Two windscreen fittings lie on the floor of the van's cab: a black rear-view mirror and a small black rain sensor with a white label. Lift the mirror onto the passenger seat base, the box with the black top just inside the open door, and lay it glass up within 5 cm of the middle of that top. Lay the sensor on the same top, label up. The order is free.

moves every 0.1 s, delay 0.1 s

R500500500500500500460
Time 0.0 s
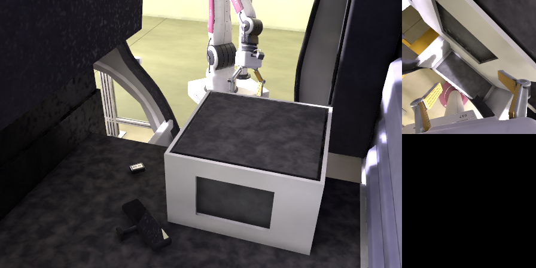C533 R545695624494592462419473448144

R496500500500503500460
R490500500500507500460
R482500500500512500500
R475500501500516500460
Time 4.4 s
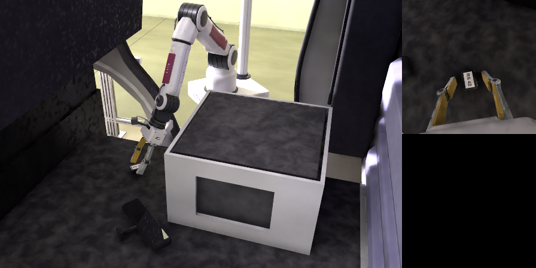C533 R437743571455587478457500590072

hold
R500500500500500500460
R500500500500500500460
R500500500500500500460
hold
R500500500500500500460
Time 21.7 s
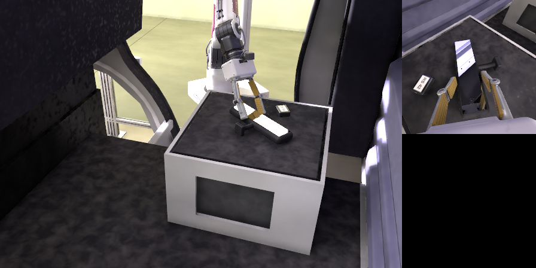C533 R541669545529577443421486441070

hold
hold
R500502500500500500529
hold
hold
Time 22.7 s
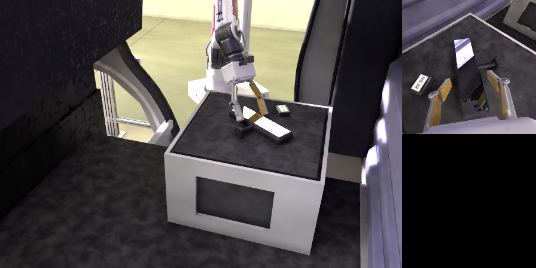C533 R541671545529577444421486440099

R496481507
R492471514
R490467521
R486467528
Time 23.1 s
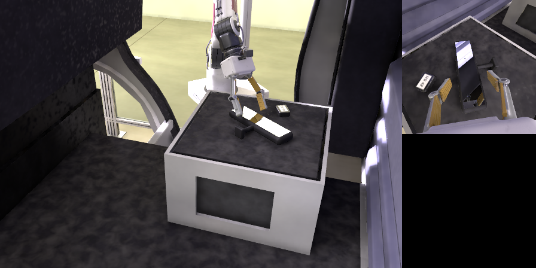C533 R540665547529577443421486441099

R484473531
R484479530
R488484525
R491489518
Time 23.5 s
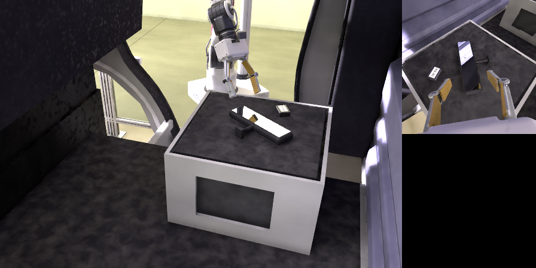C533 R535655558529577443421486441099

R494493511
R497497506
hold
hold
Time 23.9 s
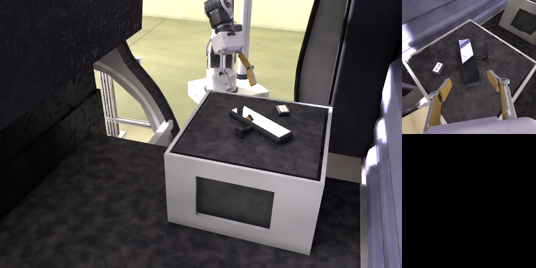C533 R532652563529577443421486441099

hold
hold
hold
hold
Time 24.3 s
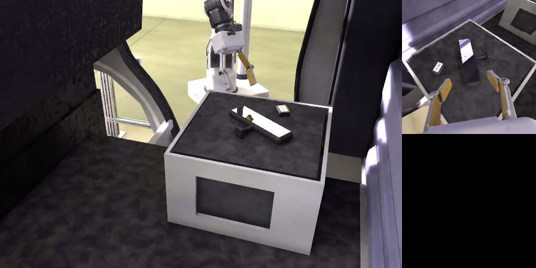C533 R532652563529577444421486440099

hold
hold
hold
hold
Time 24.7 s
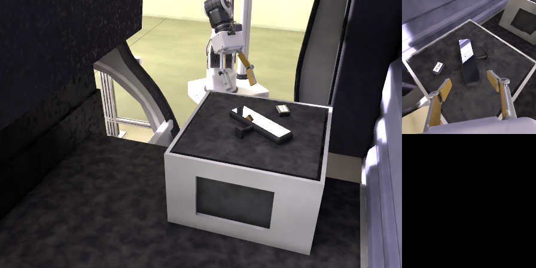C533 R532652563529577444421486440099

done
